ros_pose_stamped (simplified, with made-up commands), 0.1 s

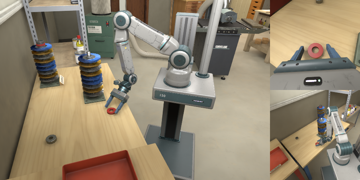R 243 -363 25, 69 -33 -64, -43 -90 0, 80. Base. Camera 1102 27 730, -82 -23 -52, -28 96 1
pose: {position: {x: 0.2426, y: -0.3630, z: 0.0245}, orientation: {x: 0.884, y: -0.199, z: 0.413, w: 0.093}}
gripper: {position: 0.0797}
base: {forward: 0.0000, left: 0.0000, turn_left: 0.000}

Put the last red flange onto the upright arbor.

pose: {position: {x: 0.2426, y: -0.3630, z: 0.0174}, orientation: {x: 0.884, y: -0.200, z: 0.413, w: 0.093}}
base: {forward: 0.0001, left: 0.0000, turn_left: 0.000}
